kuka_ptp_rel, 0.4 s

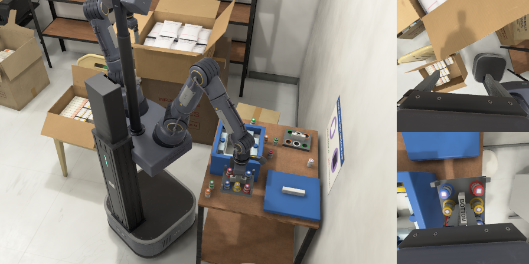R joints 52 5 -35 113 3 43 -32, 91 -552 139, 1 0 -100, -82 -57 0, 13. L joints 28 -2 -4 98 -18 74 -29, 311 455 292, 0 0 -100, 0 -100 0, 110. Torso joints 512. Base. Camera -754 -1111 1436, 51 48 -72, 71 -71 2

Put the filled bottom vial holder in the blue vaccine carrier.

R: PTP_REL {A1 -4.43, A2 -8.91, A3 3.52, A4 -3.41, A5 -9.10, A6 11.24, A7 4.73}
R: GRIP(7.4)
